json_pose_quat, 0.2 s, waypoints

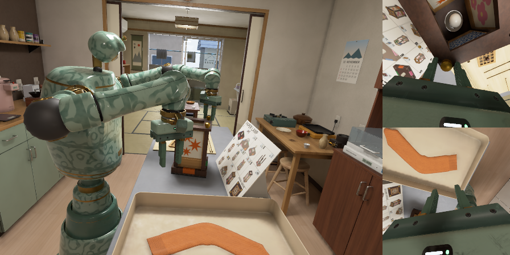R 419 -418 1120, 0 0 -100, -86 -51 0, 40. L 588 131 1116, 1 0 -100, -68 73 0, 40. Base. Camera 444 -992 1405, 5 95 -30, 100 -2 7
{"right": {"position": [0.419, -0.418, 1.120], "rotation": [0.000, -0.870, 0.494, 0.001], "gripper": 0.040}, "left": {"position": [0.588, 0.131, 1.116], "rotation": [0.003, -0.365, 0.931, -0.001], "gripper": 0.040}, "base": [0.000, 0.000, 0.000]}

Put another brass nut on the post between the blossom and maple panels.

{"right": {"position": [0.419, -0.418, 1.121], "rotation": [-0.003, -0.870, 0.493, -0.001]}, "left": {"position": [0.588, 0.132, 1.127], "rotation": [0.003, -0.405, 0.914, -0.001]}, "base": [0.000, 0.000, 0.001]}
